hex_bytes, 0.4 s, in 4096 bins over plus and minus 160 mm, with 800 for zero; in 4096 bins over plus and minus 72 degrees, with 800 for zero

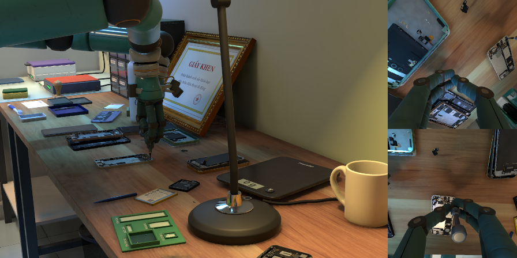R -113 329 1229, 1 100 0, 52 0 -85, 4, tips 0 -10 145, 12 9 146, -12 13 146. L -137 354 1381, -20 95 -23, -34 -29 -90, 0, tips 0 6 145, 12 -4 146, -12 -3 146. Base. Camera 391, -1 25 97, 100 2 0

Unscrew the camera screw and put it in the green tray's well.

8037FF819800800800FFF80080A7E98007EC7F7800800800800800800800800800FFF800800800800800800800800800800800800
